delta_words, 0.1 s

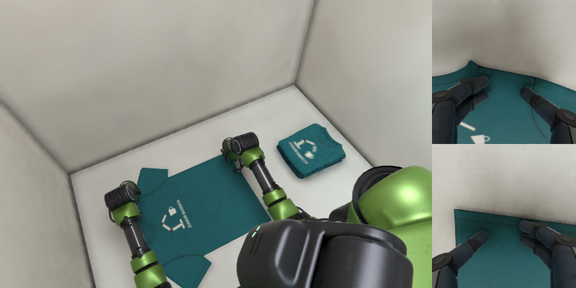R 30 1077 654, 0 100 0, 64 0 -77, 45, tips 0 -32 145, 12 30 147, -12 30 147. L -354 1077 465, 0 100 0, -21 0 98, 45, tips 0 32 145, 12 -31 147, -12 -31 147. Base. Camera 1107, -3 82 58, 100 4 0

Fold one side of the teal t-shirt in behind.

R down 10 away 1 tipaway 0 open 1t500499500i500500500m500500500 L down 10 tipaway 0 open 1t500500500i500500500m500500500 B500500500
